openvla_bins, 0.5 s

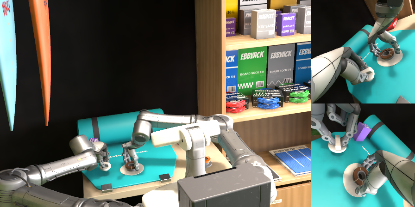R -113 287 1678, 7 93 35, -50 -27 82, 72, tips 11 7 134, 25 95 135, 6 95 135, -11 96 131. L -235 270 1629, 13 80 58, -21 60 -77, 9, tips 16 -36 134, 26 -60 136, 7 -63 135, -11 -47 60. Base. Camera 863, -7 -94 -34

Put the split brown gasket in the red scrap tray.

128 128 128 128 128 128 136 129 135 128 128 120 128 128 122 128 128 120 128 128 128 128 128 128 128 0 128 128 128 128 128 128 128 128 128 128 128 128 128 128 128
